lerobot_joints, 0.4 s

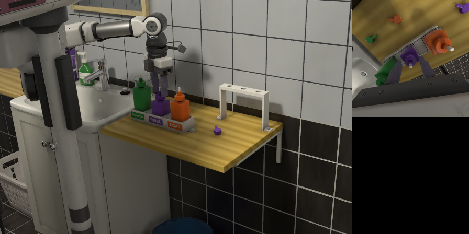R joints -41 93 80 121 83 97 132, 626 -138 833, 0 0 -100, -54 -84 0, 46. Torso joints 504. Base. Camera -685 -855 1363, 82 42 -39, 43 -90 -5
{"j1.pos": -40.9, "j2.pos": 92.8, "j3.pos": 80.1, "j4.pos": 121.1, "j5.pos": 82.6, "j6.pos": 96.7, "j7.pos": 131.7, "grip.pos": 42, "t1.pos": 504.0, "forward.pos": 0.0, "left.pos": 0.0, "turn_left.pos": 0.0}

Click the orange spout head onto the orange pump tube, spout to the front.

{"j1.pos": -36.2, "j2.pos": 96.2, "j3.pos": 83.0, "j4.pos": 111.6, "j5.pos": 81.9, "j6.pos": 94.1, "j7.pos": 110.4, "grip.pos": 35, "t1.pos": 502.7, "forward.pos": -0.1, "left.pos": 0.0, "turn_left.pos": 0.0}
